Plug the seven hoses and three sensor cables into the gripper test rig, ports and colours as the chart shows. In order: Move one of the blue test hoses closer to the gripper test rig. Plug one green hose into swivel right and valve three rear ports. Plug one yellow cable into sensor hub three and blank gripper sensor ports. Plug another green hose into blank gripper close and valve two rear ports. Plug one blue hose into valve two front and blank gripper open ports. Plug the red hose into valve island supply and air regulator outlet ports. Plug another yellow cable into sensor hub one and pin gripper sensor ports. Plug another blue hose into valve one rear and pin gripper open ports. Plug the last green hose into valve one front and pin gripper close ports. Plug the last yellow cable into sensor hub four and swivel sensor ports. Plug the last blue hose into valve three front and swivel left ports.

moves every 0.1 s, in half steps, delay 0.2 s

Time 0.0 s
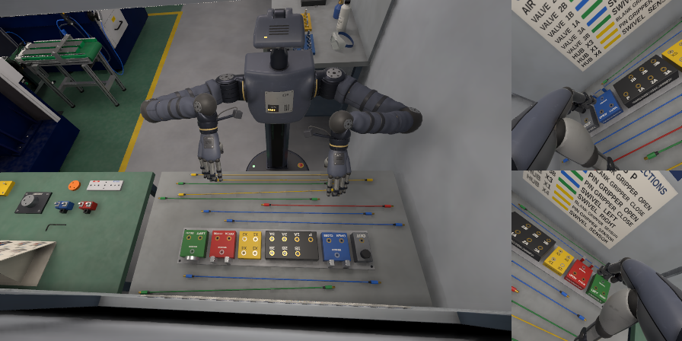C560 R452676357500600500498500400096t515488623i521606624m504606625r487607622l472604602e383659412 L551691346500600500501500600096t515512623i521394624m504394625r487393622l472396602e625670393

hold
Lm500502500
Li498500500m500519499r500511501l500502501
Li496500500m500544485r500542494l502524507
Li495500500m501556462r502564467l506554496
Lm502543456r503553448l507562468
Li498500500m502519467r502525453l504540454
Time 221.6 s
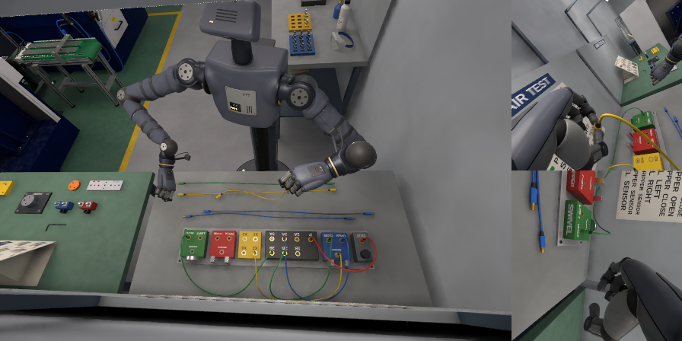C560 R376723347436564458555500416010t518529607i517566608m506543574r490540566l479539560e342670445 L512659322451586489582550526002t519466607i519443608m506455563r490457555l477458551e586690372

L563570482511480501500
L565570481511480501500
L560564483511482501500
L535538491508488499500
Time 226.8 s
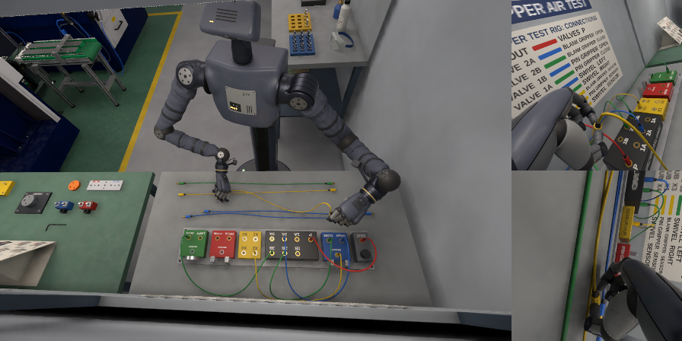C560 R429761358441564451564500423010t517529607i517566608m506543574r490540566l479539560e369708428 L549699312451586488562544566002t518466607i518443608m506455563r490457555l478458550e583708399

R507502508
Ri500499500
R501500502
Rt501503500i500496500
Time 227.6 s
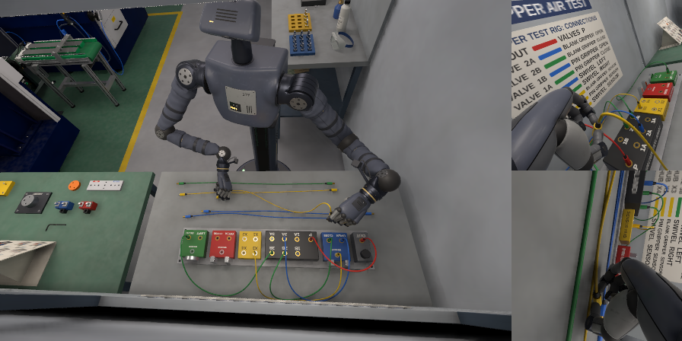C560 R431761361441564451564500423006t517532607i518562608m506543574r490540566l479539560e370709429 L549699312451586488562544566002t518466607i518443608m506455563r490457555l478458550e583708399

Rt500502500i500495500
Rt501501498i501497498
Rt501510494i502489493m500500498r500500498l500500498
Rt503518490i504483489m500500497r500500497
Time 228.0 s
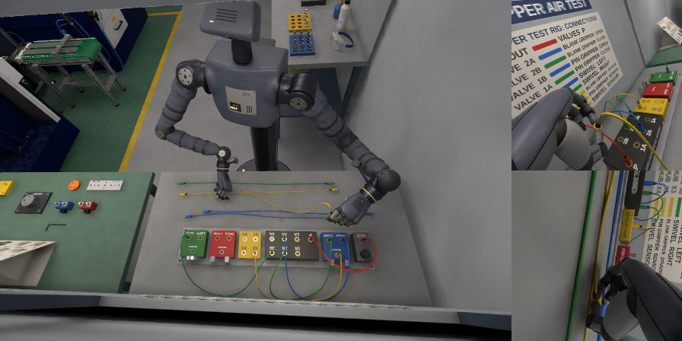C560 R431761361441564451564500423003t517533607i518558609m506543574r490540566l479539560e370709429 L549699312451586488562544566002t518466607i518443608m506455563r490457555l478458550e583708399

Rt502515492i503485491m500500497l501500497
Rt502511495i502489494m500500497r500500497l501501497
R500502500t502509496i502490495m500500497r500500497
R500504500m500500497l501500498
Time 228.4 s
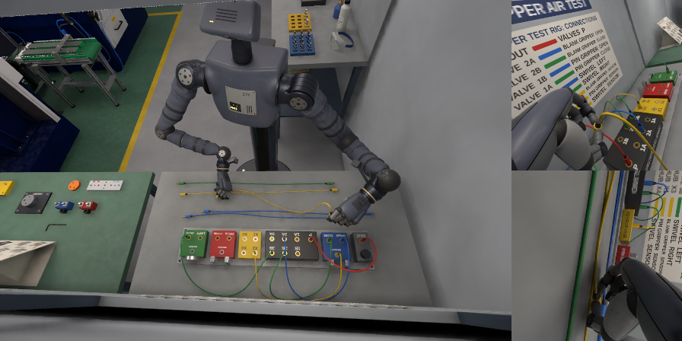C560 R431761361441564451564500423002t517534606i518557608m506543571r490540563l479539558e370709429 L549699312451586488562544566002t518466607i518443608m506455563r490457555l478458550e583708399

Rt502511495i502489494m500500497r500500497l500500498
Rt502513494i503488493m500500497l500500498
Rt502515492i503486491m500500497r500501497l500500498
Rt503517491i504484490m500500497l500501498
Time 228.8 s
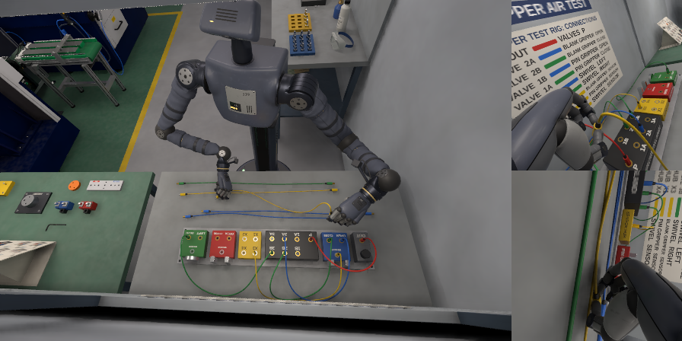C560 R431761361441564451564500423002t517534606i518557608m506543567r490540560l479540554e370709429 L549699312451586488562544566002t518466607i518443608m506455563r490457555l478458550e583708399

R498500501t503520489i504482488r500501498
R498482501t503520488i504481487m500501498r500501498 L497498499
R497458499499502498500t503521487l500501499 L497498497500498500500
R495444491497508490500t503517490i504484489r500501499l500501499e489488491 L494494494503492503500
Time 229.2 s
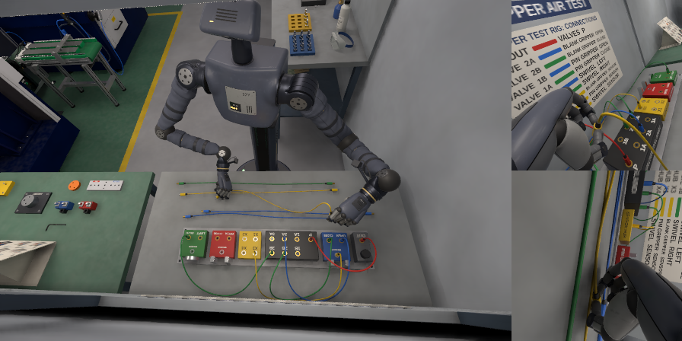C560 R431761361441564451564500423001t517534607i518557608m506543564r490541557l478541552e370709429 L549699312451586488562544566002t518466607i518443608m506455563r490457555l478458550e583708399

R491442484496514482500t502512494i502488493m500501498r500501499l500501498 L491492490504484507500
R487444479495520477500t502510495i502490494 L488490489504476507500
R485450480493522473500m500501499r499501499 L488490487507474508500
R485454480495522470500 L486490488507474508500e485514505
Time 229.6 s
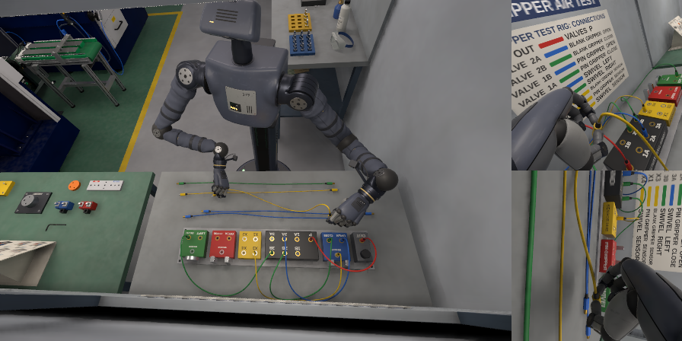C560 R429749358444569454557493418002t517534607i518557609m506545562r490542556l478542550e368707428 L547698310449585486554544572002t518466607i518443608m506455563r490457555l478458550e582709399

R484454478495522472500 L486490488507472508500
R484454476493524473500 L488490487507472508500t500491496
R484456478493524473500 L488490489507474508500
R484456478493522473500e494492494 L486490490507474508500
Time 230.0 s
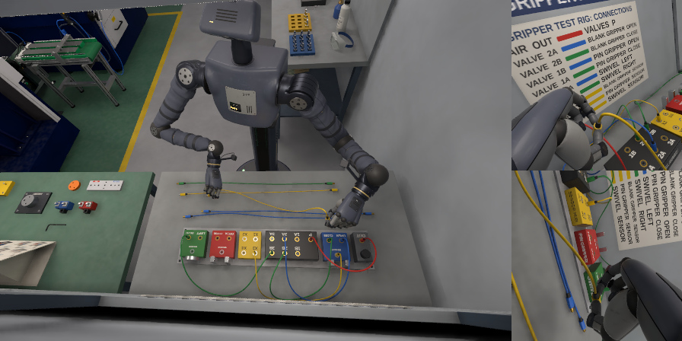C560 R426739354453579460539478411002t517534607i519557609m506545562r490543555l478542550e366706429 L544695307448583480535542584002t518466607i518443608m506455563r490457555l478458550e579712400

R484454478493522471500 L486490488507472508500
R483454478495524470500 L488490487507472508500
R483456478495522472500 L486490490507474508500
R483456478493522473500 L486490490507474508500
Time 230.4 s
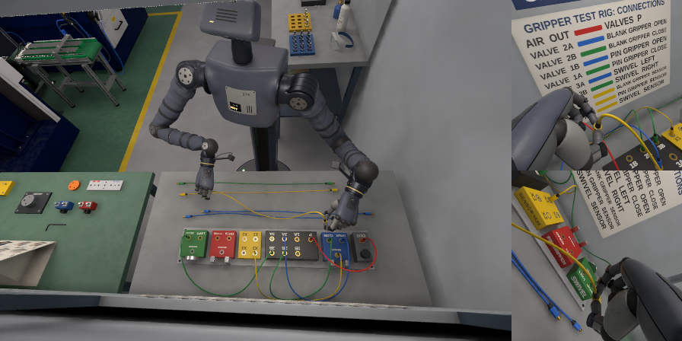C560 R423729349464586464516468407002t517534607i519557609m506545562r490543555l478542550e365705428 L541693304447581474514539591002t518466607i518443608m506455563r490457555l478458550e577714400

R483456478493522473500 L488490487507472508500
R484456478493522473500 L488490487507472508500
R482456476493524471500e503498484 L486490488507474508500
R480458469495524470500 L485492486507474508500
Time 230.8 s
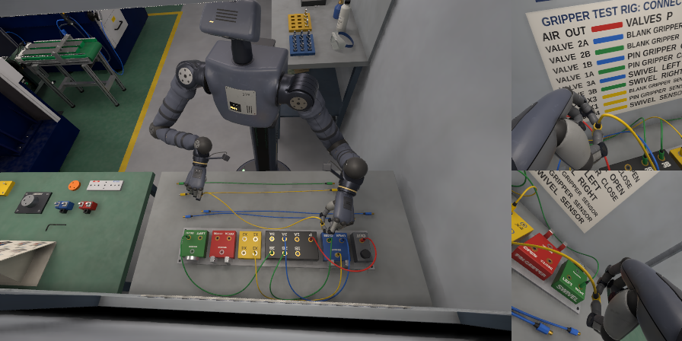C560 R420721345476591465496463407002t517534607i519557609m506545562r490543555l478542550e366705427 L539691301448579468495535594002t518466607i518443608m506455563r490457555l478458550e574715398

R478458463495522472500 L485492486507472508500
R477460453493522473500 L485492486507472508500
R474462445493522473500 L483492486507474510500
R473464441493522473500 L482492485507474508500
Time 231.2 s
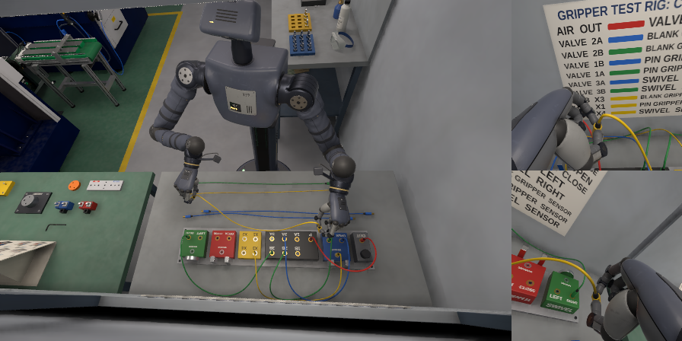C560 R416710336492593464468463413002t517534607i519557609m506545562r490543555l478542550e367704422 L535689298451577461470528591002t518466607i518443608m506455563r490457555l478458550e569717393

R470466438493524473500 L482494483507474508500
R469466436493524471500e518492463 L482494483507472508500
R472464438493522471500 L482494485507472508500
R472464438493522473500t502512494i501488493m500500501l500500501 L482494485507474508500
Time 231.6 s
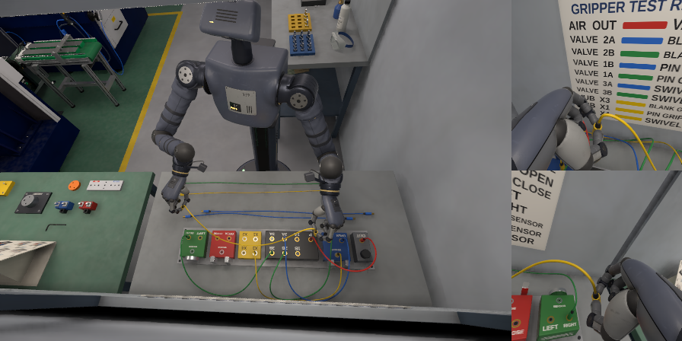C560 R410702323506591460446469422002t517534607i519557609m506545562r490543555l478542550e371705415 L532687294454576455451520585002t518466607i518443608m506455563r490457555l478458550e562718386

R472464438493522473500t502510495i501490494 L482494485507474508500
R471464436493522471500t502511494i502489493 L482492483507474508500
R471466436493524471500t502510495i502490494 L482494483509474508500
R474470437493524473500t502511494i502489493 L481496485509474508500
